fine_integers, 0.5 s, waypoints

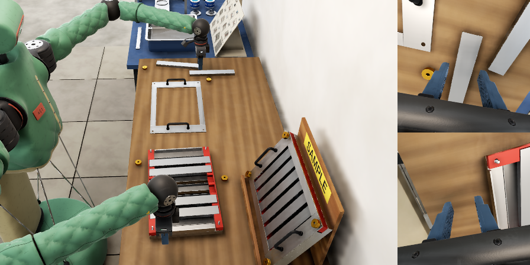R 661 -515 107, 0 0 -100, -7 100 0, 35. L 772 558 62, 0 0 -100, -7 100 0, 48. Base. Camera 747 -1233 1154, 1 75 -66, 100 0 2
66126,-51545,10688,1114,-31390,-45,3549,77231,55814,6172,1040,-31386,7,4759,0,0,0

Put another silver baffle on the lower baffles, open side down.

66132,-51554,10676,1114,-31392,-64,3549,77297,56177,5906,1040,-31376,32,4759,-5,10,0
